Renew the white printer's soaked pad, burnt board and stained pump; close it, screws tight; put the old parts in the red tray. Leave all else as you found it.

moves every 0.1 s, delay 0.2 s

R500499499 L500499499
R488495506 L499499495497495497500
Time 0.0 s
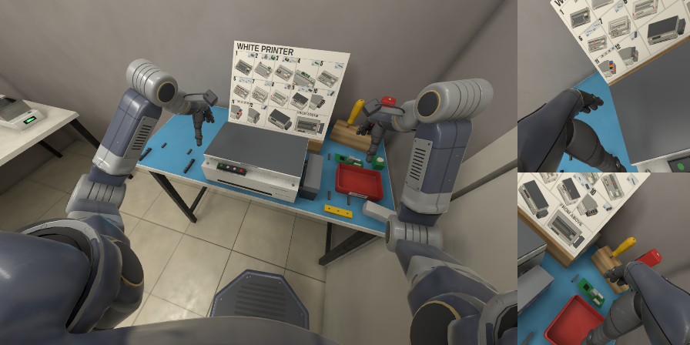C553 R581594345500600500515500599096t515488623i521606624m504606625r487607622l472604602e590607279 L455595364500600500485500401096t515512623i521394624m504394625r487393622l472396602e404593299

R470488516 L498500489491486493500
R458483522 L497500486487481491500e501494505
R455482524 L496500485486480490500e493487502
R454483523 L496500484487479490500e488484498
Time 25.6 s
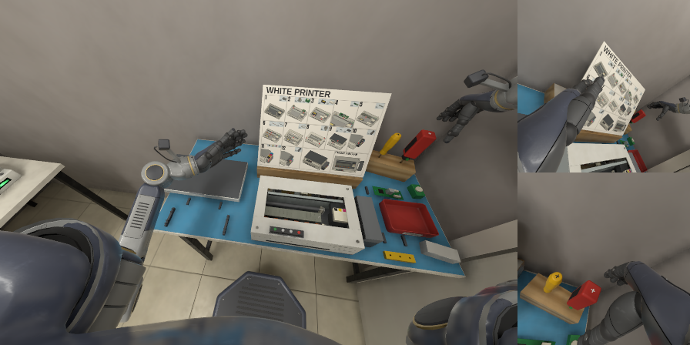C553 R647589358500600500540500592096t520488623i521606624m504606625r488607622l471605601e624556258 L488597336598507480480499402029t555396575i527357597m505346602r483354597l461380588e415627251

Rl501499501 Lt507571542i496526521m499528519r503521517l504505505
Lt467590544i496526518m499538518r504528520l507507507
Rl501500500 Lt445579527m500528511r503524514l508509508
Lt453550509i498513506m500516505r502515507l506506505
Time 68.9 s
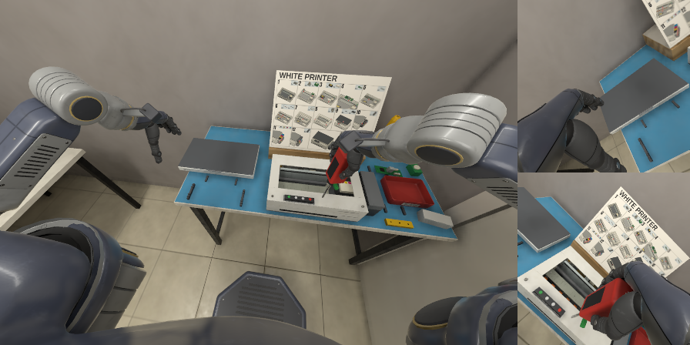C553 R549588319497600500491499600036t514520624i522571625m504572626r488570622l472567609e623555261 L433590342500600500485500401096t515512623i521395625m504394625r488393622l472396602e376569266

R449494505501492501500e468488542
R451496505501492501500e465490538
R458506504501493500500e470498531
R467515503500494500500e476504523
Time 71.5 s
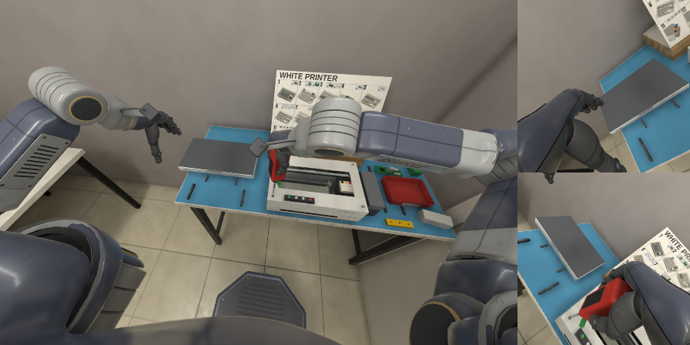C553 R512593324496600500471499596036t516520624i521571625m503572626r488569622l472567609e601550292 L433590342501600500485500401096t515512623i521395625m504394625r488393622l472396602e377569265

hold
hold
hold
hold
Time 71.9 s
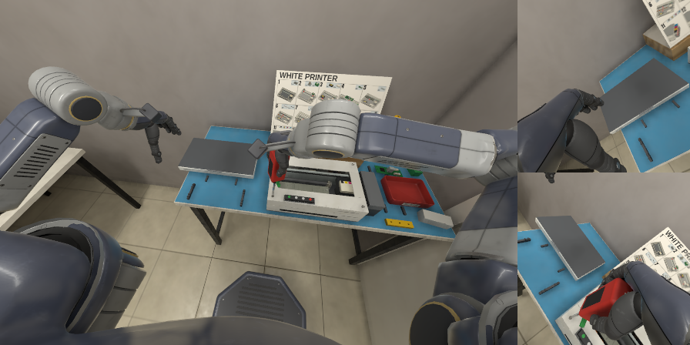C553 R512593324496600500471499596036t515520624i521571625m504572626r488569622l472567609e600550292 L433590342501600500485500401096t515512623i521395625m504394625r488393622l472396602e377569265

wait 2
R501499499
R502501499
R502504499
R501505498
R501505498
R501505498
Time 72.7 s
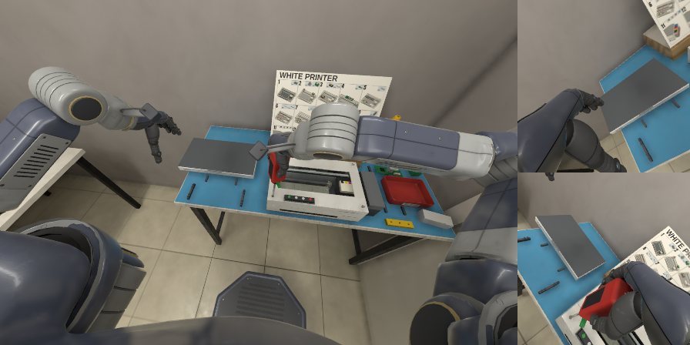C553 R512595324496600500471499596036t515520624i521571625m504572625r488569622l472567609e601551292 L433590342501600500485500401096t515512623i521395625m504394625r488393622l472396602e377569265

R501505499
R501505499
hold
R502505498
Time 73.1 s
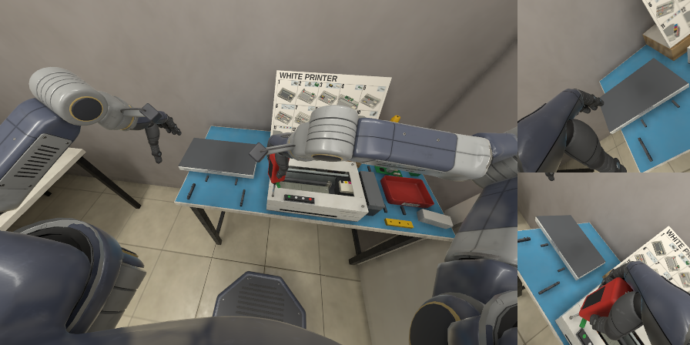C553 R512595324496600501471498596036t515520624i521571625m504571625r488569621l472567609e601552292 L433590342501600500485500401096t515512623i521395625m504394625r488393622l472396602e377569266

hold
hold
hold
R501506499
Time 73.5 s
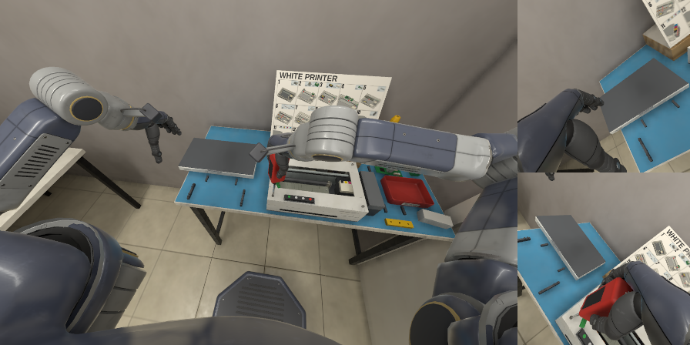C553 R512595324495600501471498596036t515520624i521571625m504571625r488569621l472567609e601552292 L433590342501600500485500401096t515512623i521395625m504394625r488393622l472396602e377569266

hold
hold
Rt501528492r500497499
R502506498
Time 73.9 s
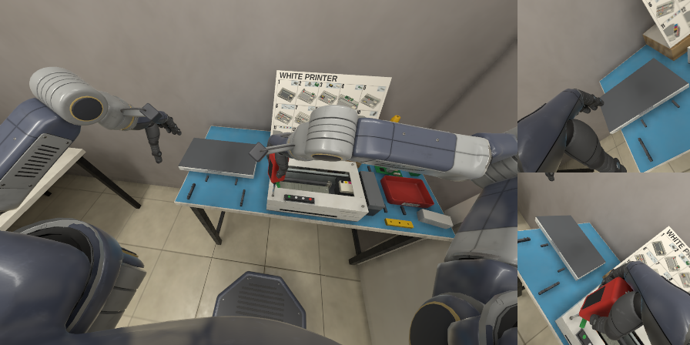C553 R512595324495600501471498596036t515520624i521571625m504571625r488569621l472567609e601552292 L433590342501600500485500401096t515512623i521395625m504394625r488393622l472396602e377569266

R502506498
hold
R502505498
hold
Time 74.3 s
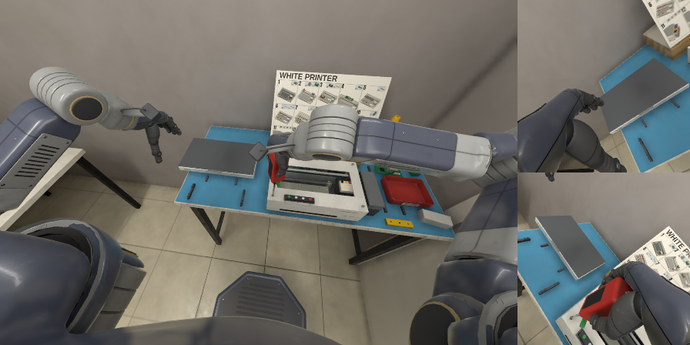C553 R512595324495600501471498596036t515520624i521571625m504571625r487569621l472567609e601552292 L433590342501600500485500401096t515512623i521395625m504394625r488393622l472396602e377569266

hold
hold
hold
hold
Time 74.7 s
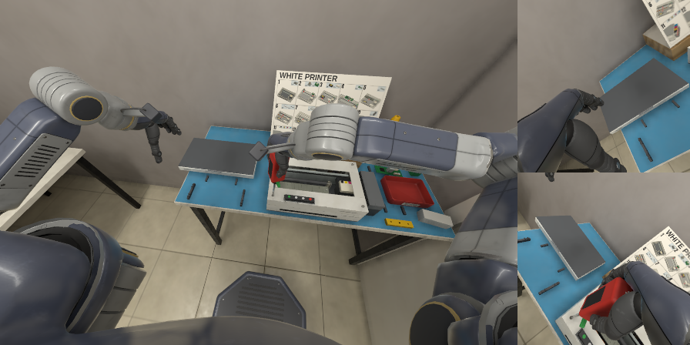C553 R512595324495600501471498596036t515520624i521571625m504571625r487569621l472567609e601552292 L433590342501600500485500401096t515512623i521395625m504394625r488393622l472396602e377569266

hold
hold
R502506498
hold
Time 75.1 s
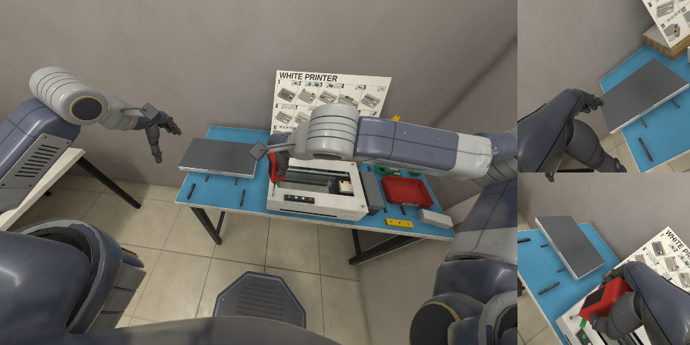C553 R512594324495600501471498596036t515520624i521571625m504571625r487569621l472567609e601551292 L433590342501600500485500401096t515512623i521395625m504394625r488393622l472396602e377569266

R502506499
hold
R501506498
hold
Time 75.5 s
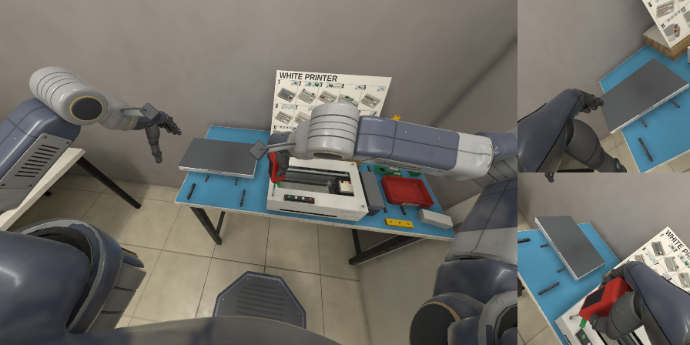C553 R512594325495600501471498596036t515520624i521571625m504571625r487569621l472567609e601551292 L433590342501600500485500401096t515512623i521395625m504394625r488393622l472396602e377569266

hold
hold
R502505498
hold
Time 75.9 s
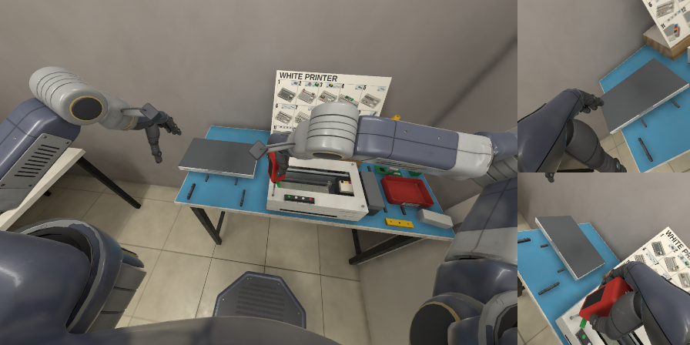C553 R512594324495600501471498596036t515520624i521571625m504571625r487569621l472567609e601551292 L433590342501600500485500401096t515512623i521395625m504394625r488393622l472396602e377569266

R502506499
hold
hold
hold
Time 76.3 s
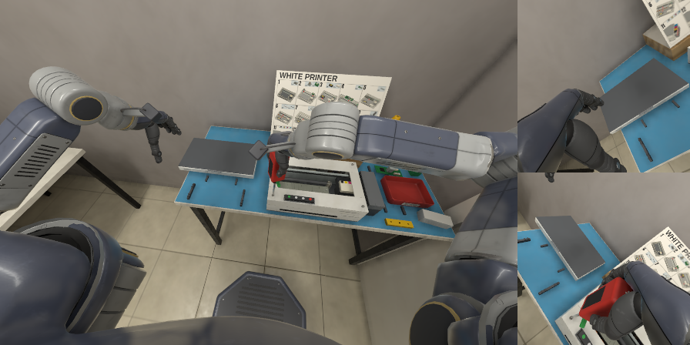C553 R512594324495600501471498596036t515520624i521571625m504571625r487569621l472567609e601551292 L433590342501600500485500401096t515512623i521395625m504394625r488393622l472396602e377569266

hold
hold
hold
hold
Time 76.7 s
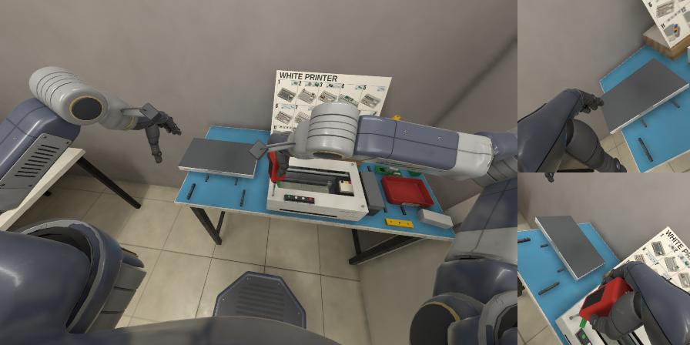C553 R512594324495600501471498596036t515520624i521571625m504571625r487569621l472567609e601551292 L433590342501600500485500401096t515512623i521395625m504394625r488393622l472396602e377569266

hold
hold
hold
hold
